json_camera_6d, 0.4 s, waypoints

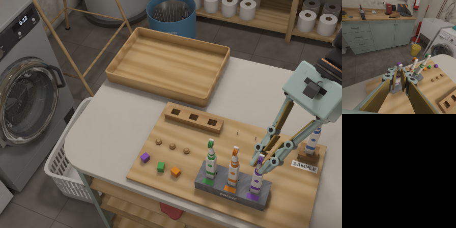R 216 112 896, -52 79 32, -59 -60 53, 14. Camera 1839, -8 -62 -78
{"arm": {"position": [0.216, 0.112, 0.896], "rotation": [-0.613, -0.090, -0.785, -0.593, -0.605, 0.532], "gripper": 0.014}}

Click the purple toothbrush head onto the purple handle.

{"arm": {"position": [0.215, 0.113, 0.895], "rotation": [-0.618, -0.083, -0.782, -0.596, -0.598, 0.535], "gripper": 0.035}}
